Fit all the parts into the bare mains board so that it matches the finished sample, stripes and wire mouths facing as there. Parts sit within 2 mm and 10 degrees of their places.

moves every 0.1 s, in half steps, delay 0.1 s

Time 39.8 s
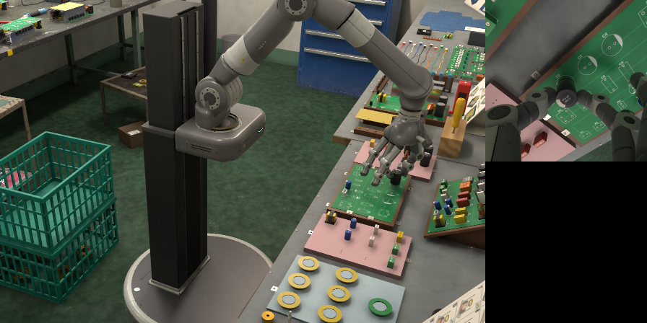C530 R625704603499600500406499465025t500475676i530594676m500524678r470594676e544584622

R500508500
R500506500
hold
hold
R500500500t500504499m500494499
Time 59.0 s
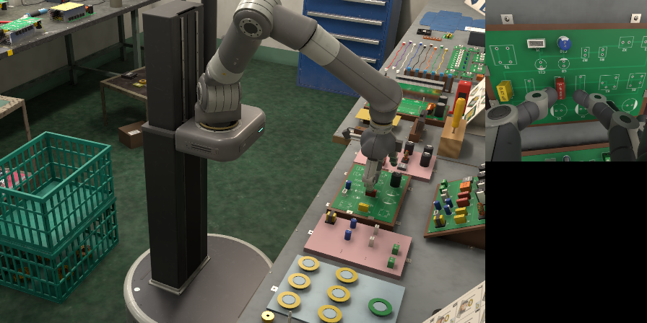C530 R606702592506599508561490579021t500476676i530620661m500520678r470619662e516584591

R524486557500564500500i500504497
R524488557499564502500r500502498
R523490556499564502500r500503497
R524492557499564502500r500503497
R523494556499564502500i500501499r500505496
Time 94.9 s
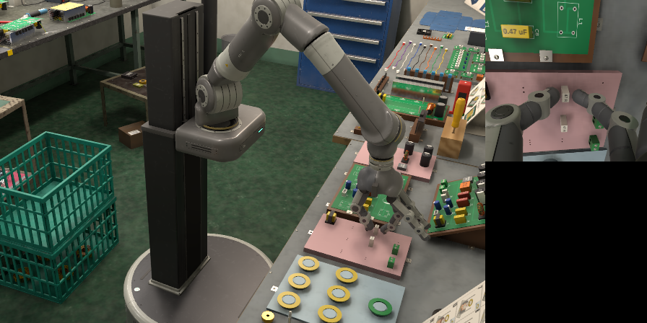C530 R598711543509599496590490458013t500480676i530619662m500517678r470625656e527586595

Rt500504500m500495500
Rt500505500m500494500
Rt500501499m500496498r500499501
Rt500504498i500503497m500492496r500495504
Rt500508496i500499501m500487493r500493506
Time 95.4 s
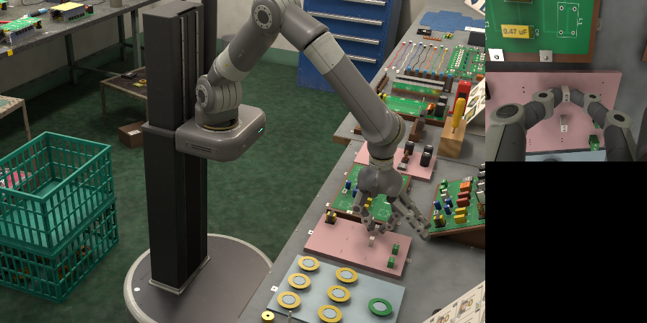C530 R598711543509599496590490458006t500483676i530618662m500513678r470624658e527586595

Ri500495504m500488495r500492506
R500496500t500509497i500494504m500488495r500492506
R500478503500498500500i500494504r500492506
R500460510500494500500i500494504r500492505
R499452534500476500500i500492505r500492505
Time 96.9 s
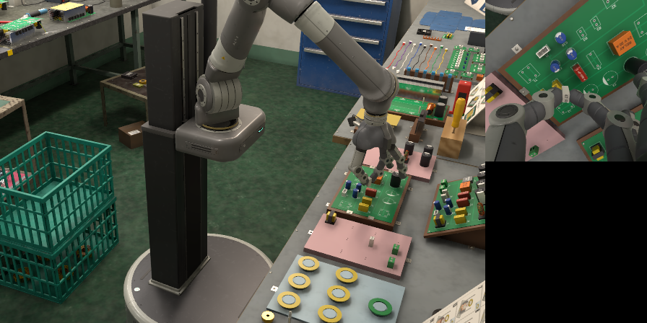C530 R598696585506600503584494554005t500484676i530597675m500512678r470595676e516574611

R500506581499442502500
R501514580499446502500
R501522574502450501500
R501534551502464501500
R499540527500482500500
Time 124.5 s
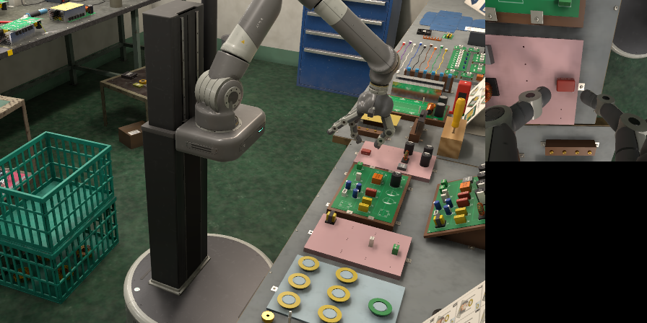C530 R614705656499600505409497541041t500467676i530625657m500530678r470622659e535582676

R496502495529500485500
R495504494535500484500
R495504491536500483500
R496502492536500483500
R495502494536500483500
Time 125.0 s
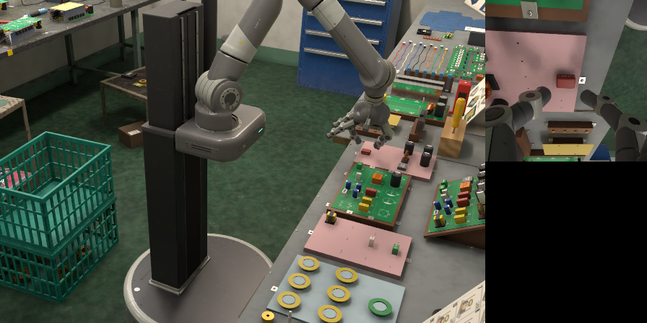C530 R613706654514592537409497540041t500467676i530625657m500530678r470622659e536578661

R496504492536500483500
R496504492536500483500
R495504494535502484500
R496504495534502486500
R496504495528500486500
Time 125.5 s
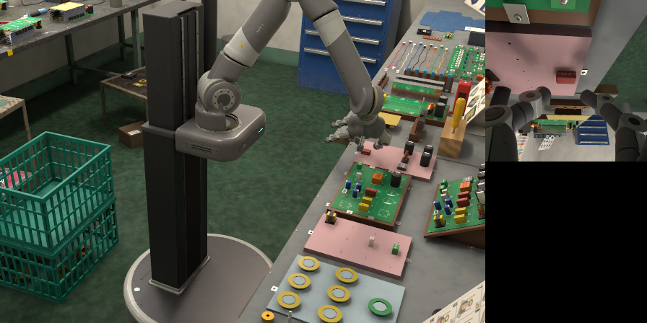C530 R613706653526574562409498541041t500467676i530625657m500530678r470622659e544581648

R498504496520500490500
R498502499511500496500
hold
hold
hold
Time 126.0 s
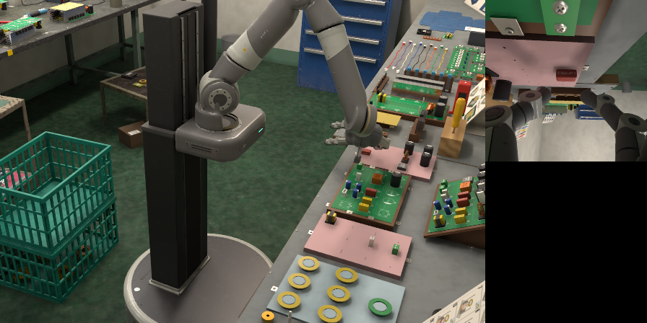C530 R612707653530564570409498540041t500467676i530625657m500530678r470622659e547583644

R500512500
R499522502
R500524500
R498520499
R498516499500502500500
R500512500
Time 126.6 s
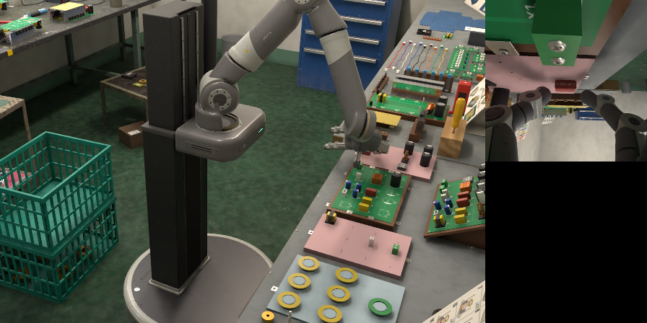C530 R612712653530564570409498540041t500467676i530625657m500530678r470622659e551587643

hold
hold
R500502500t500505500m500497501r500502498
Rt500506500m500496501
Rm500495500
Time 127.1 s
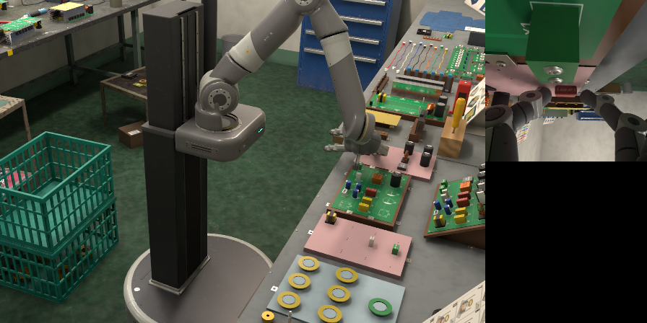C530 R612713653531564570409499541036t500469676i530625657m500528679r470622660e551587643

Rt500506500m500494500
Rt500506500m500494500
Rt500506500m500494500
Rt500503499i500500501m500496499
Rt500505498i500496504m500492497r500501499
Rt500508497i500493506m500487495r500496503
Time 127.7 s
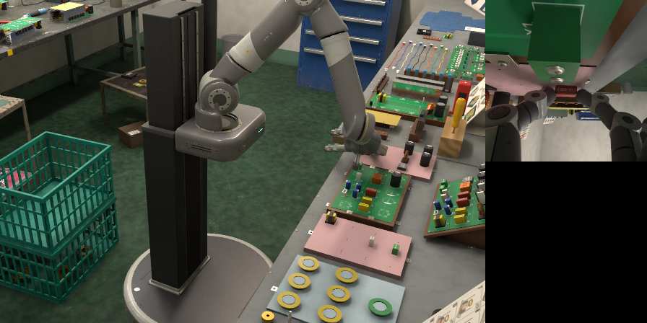C530 R612713653531564570409499541028t500473677i530625657m500524679r470621660e551587643

Ri500493506r500493506
Rt500510497i500492506m500487496r500493506
Ri500492506r500495504
Ri500492506r500495503
Ri500492505r500497502
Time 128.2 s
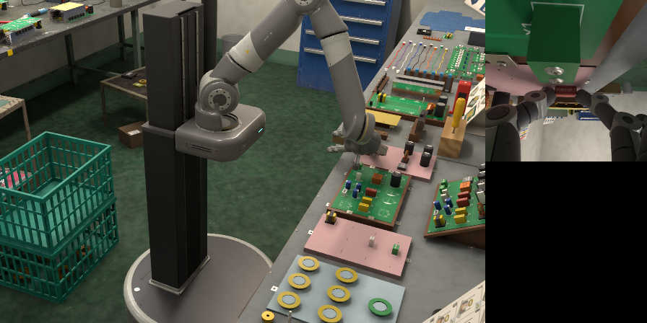C530 R612713653531564570409499541026t500474676i530613666m500523678r470611668e551587643

Rt500509497i500492505r500497502
Ri500492505r500495503
Ri500492504r500497502
hold
Ri500496502r500498501
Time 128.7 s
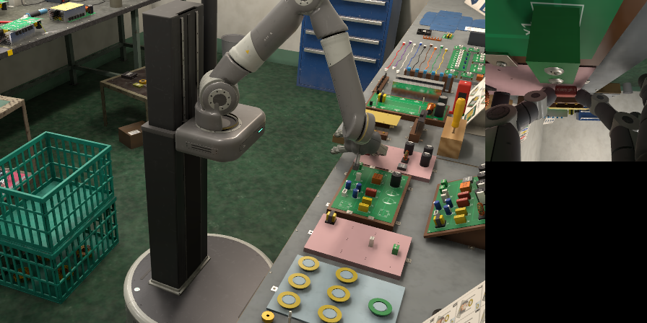C530 R612713653531564570409499541026t500474676i530600674m500523678r470606672e551587643

Ri500506497r500502499
Rt500507498i500506497r500504497
Ri500506497
Ri500505497r500502499
Ri500505497r500502499
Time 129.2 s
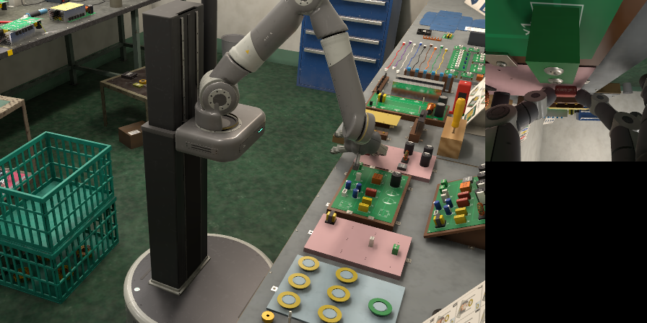C530 R612713653531564570409499541026t500474676i530606671m500523678r470605672e551587643

Ri500505497
Rt500505499i500505496
Ri500505496r500502499
hold
hold
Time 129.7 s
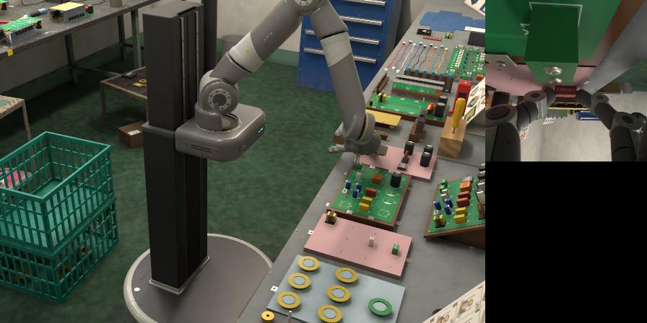C530 R612713653531564570409499541026t500473676i530614666m500523678r470607671e551587643

R500500500
R500498500
R500496500
R500492500
R500490500
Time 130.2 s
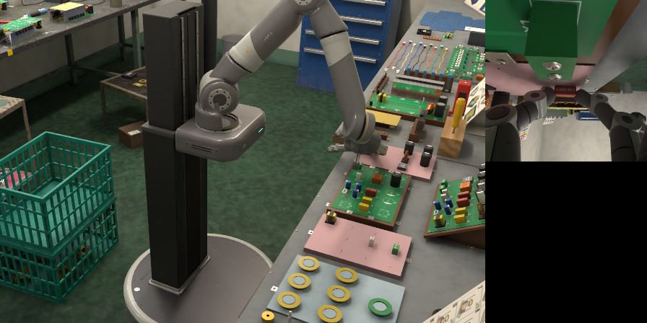C530 R612712653530564570409498541026t500473677i530614665m500522678r470607671e551586643

R500490500
R500494500
hold
hold
R501486493496500502500
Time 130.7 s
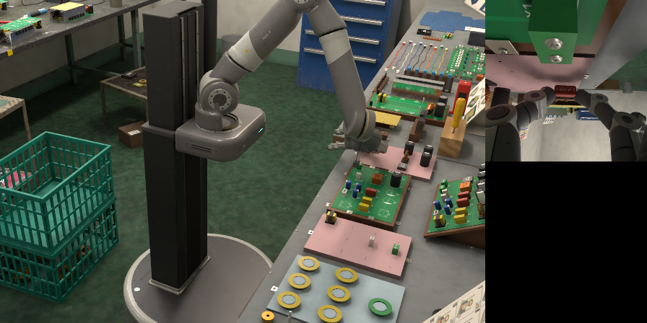C530 R612711653530565570409498541026t500473677i530614665m500522678r470607671e550586644

R498474483489500504500
R496472469478498508500
R496478459471498515500
R497482455467500517500
R497486452465500516500
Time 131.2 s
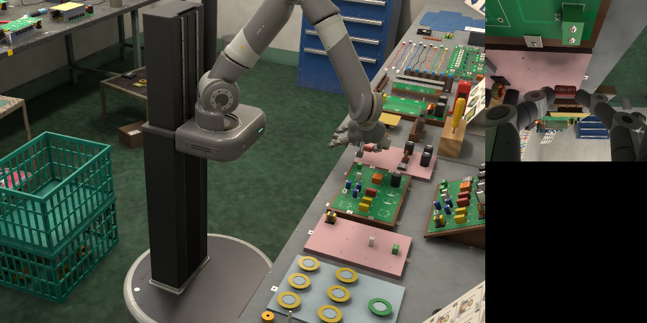C530 R611704642522582552409498541026t500473677i530614665m500522678r470607671e541579648

R498488450463500515500
R498490450462500516500
R497492452462500516500
R497494452462500516500
R498496450464500517500
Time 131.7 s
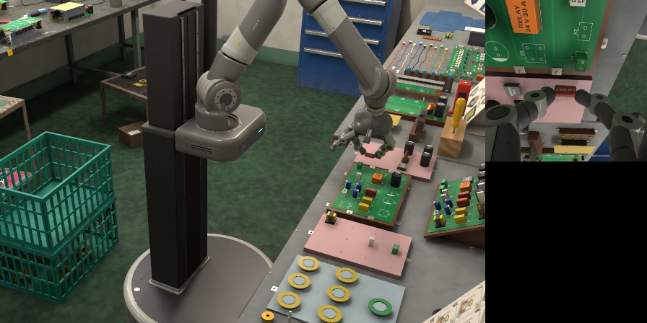C530 R610702629510596524409499541026t500473677i530614665m500522678r470607671e537578657

R498496450464500517500
R497498452462500516500
R497500452462498516500
R498500453464498517500
R497500452464500517500
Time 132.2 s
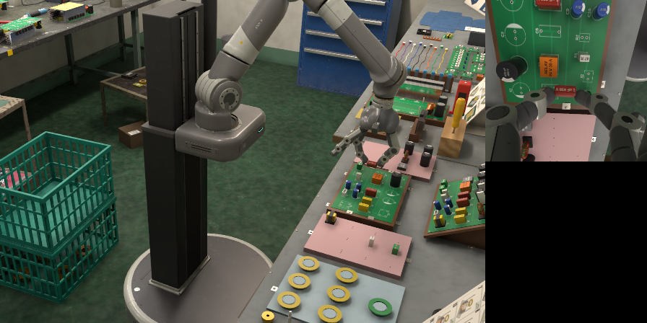C530 R609702613494599488409499541026t500473677i530614665m500522678r470607671e541583669

R497502452462500516500e536552568
R497506452462500516500e542572586
R496510454462500516500e546590591
R497512455465500516500e545596583
R496520466473500512500e535578555
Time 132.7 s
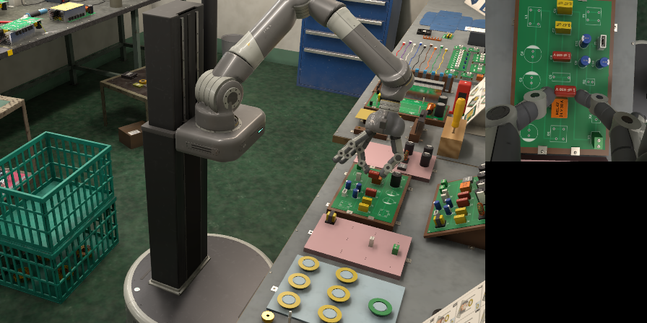C530 R608704600480588457409500542026t500473677i530614665m500522678r470607671e552603689

R499524479484500508500e524552531
R499516489492500504500
hold
hold
hold
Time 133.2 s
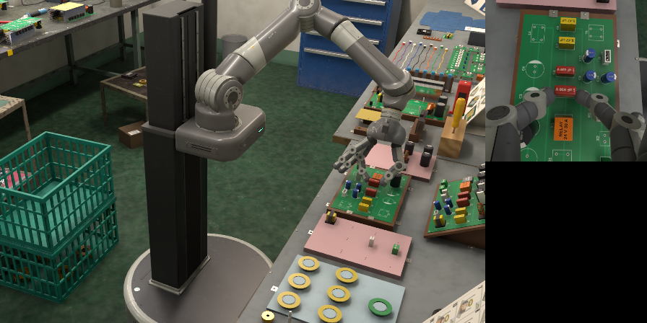C530 R608706598478585452409500542026t500473677i530614665m500522678r470607671e556610693

R500506500498498499500
R500512500497498500500e502522517
R500512500e505528519
R500508500e505520514
R498506499
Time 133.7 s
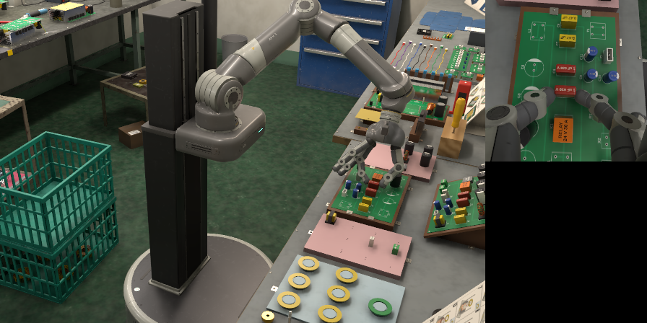C530 R608709598478584451409500541026t500473677i530614665m500522678r470607671e557615696

R498506499
R500504500
R500502500
hold
hold
Rt500505499i500504497m500491497
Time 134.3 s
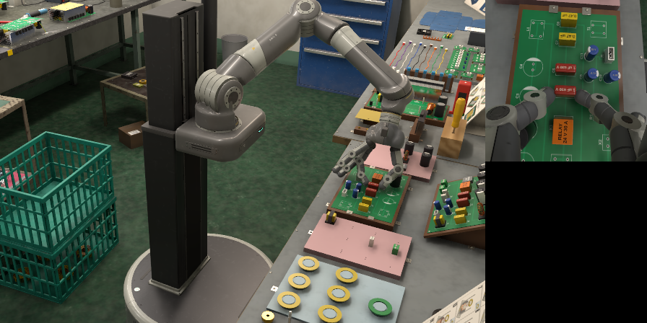C530 R608710598478584451409500541026t500473677i530615665m500522678r470607671e557615696

Rt500502499i500501499m500497499r500501500
Rt500499500i500499501m500501500
Rt500498500m500502500
Rt500497500i500499501m500503500r500500501
Rt500496500m500504500r500500501
Rt500496500i500505496m500506500r500508494
